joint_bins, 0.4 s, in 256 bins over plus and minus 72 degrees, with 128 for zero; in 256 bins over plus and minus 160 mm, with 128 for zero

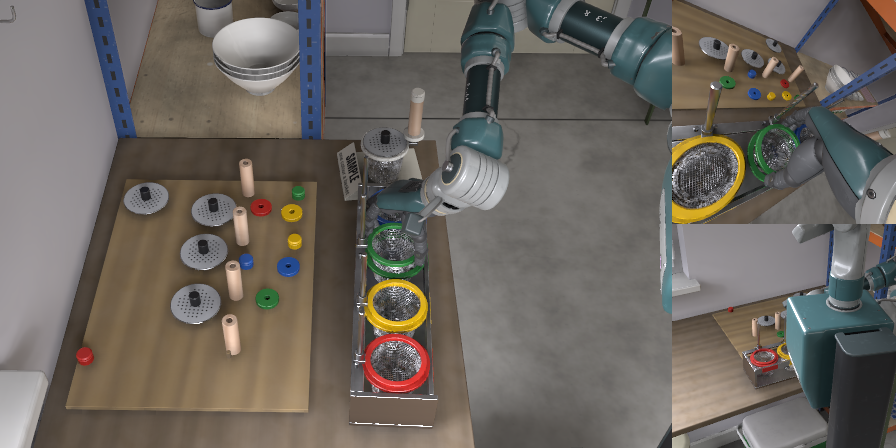R joints 91 34 -112 128 47 -94 127, 447 -73 111, 0 0 -100, 88 -47 0, 80, tips 15 1 125, 23 95 126, 7 96 125, -10 43 56, -22 42 51. Torso joints 768. Base. Camera 333 765 1047, 17 -66 -73, -97 -25 1

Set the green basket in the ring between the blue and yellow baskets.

126 128 127 127 126 129 129 173 128 128 128 128 128 128 128 128 128 128 128 128 128 128 128 128 128 128 128
